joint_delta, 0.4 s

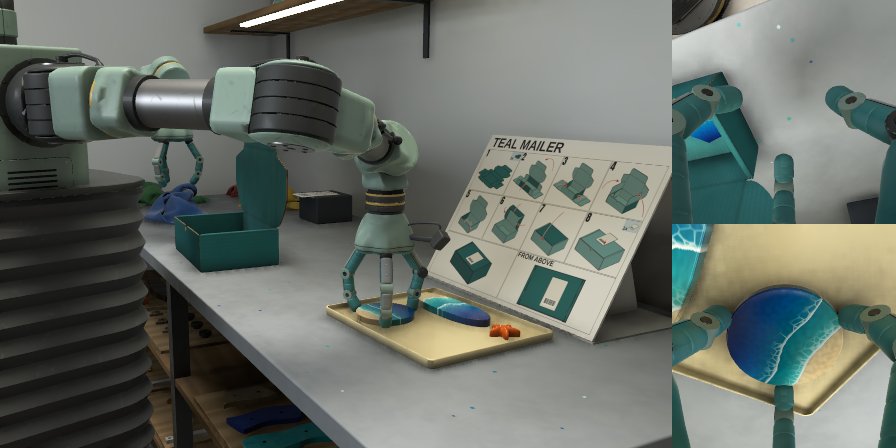R joints 92 75 -106 104 -120 91 15, 416 -460 18, 0 0 -100, -97 23 0, 85, tips 0 -52 147, 45 27 146, -42 24 146. L joints 87 53 -74 104 -135 129 91, 484 297 149, 0 0 -100, 6 100 0, 71, tips 0 44 147, 38 -22 147, -37 -22 147. Torso joints 364. Base. Camera -320 -1166 330, 66 73 -18, 74 -67 0

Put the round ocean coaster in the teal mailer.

R541509511513494560474484t500511499i486491498m512493498 L500501500501500500500501t500500500i501499500m500500500 B500500500
